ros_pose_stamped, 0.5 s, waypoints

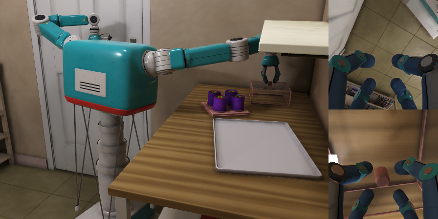R 526 -608 105, 1 -11 -99, -46 -88 10, 39, tips 0 -26 124, 27 0 123, 0 27 123, -26 0 124. L 301 385 161, -1 0 -100, 0 -100 0, 31, tips 0 23 123, 22 0 123, 0 -22 123, -22 0 123. Base. Camera -1034 -992 474, 79 52 -33, 55 -83 1
right_pose: {position: {x: 0.5256, y: -0.6083, z: 0.1050}, orientation: {x: 0.970, y: -0.236, z: 0.016, w: 0.054}}
right_gripper: {position: 0.0394}
right_thumb: {thumb_x: 0.0000, thumb_y: -0.0258, thumb_z: 0.1235}
right_index: {index_x: 0.0265, index_y: 0.0000, index_z: 0.1233}
right_middle: {middle_x: 0.0000, middle_y: 0.0269, middle_z: 0.1232}
right_ring: {ring_x: -0.0260, ring_y: 0.0000, ring_z: 0.1235}
left_pose: {position: {x: 0.3015, y: 0.3847, z: 0.1611}, orientation: {x: -1.000, y: 0.000, z: 0.003, w: 0.001}}
left_gripper: {position: 0.0314}
left_thumb: {thumb_x: 0.0000, thumb_y: 0.0226, thumb_z: 0.1229}
left_index: {index_x: 0.0222, index_y: 0.0000, index_z: 0.1229}
left_middle: {middle_x: 0.0000, middle_y: -0.0222, middle_z: 0.1229}
left_ring: {ring_x: -0.0222, ring_y: 0.0000, ring_z: 0.1229}
base: {forward: 0.0000, left: 0.0000, turn_left: 0.000}

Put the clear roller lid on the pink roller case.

right_pose: {position: {x: 0.5246, y: -0.6083, z: 0.0997}, orientation: {x: 0.971, y: -0.233, z: 0.015, w: 0.054}}
right_gripper: {position: 0.0174}
right_thumb: {thumb_x: 0.0000, thumb_y: -0.0168, thumb_z: 0.1235}
right_index: {index_x: 0.0162, index_y: 0.0000, index_z: 0.1233}
right_middle: {middle_x: 0.0000, middle_y: 0.0171, middle_z: 0.1228}
right_ring: {ring_x: -0.0157, ring_y: 0.0000, ring_z: 0.1235}
left_pose: {position: {x: 0.3015, y: 0.3848, z: 0.1611}, orientation: {x: -1.000, y: 0.000, z: 0.003, w: 0.001}}
left_gripper: {position: 0.0319}
left_thumb: {thumb_x: 0.0000, thumb_y: 0.0227, thumb_z: 0.1229}
left_index: {index_x: 0.0231, index_y: 0.0000, index_z: 0.1226}
left_middle: {middle_x: 0.0000, middle_y: -0.0231, middle_z: 0.1226}
left_ring: {ring_x: -0.0230, ring_y: 0.0000, ring_z: 0.1226}
base: {forward: 0.0000, left: 0.0000, turn_left: 0.001}
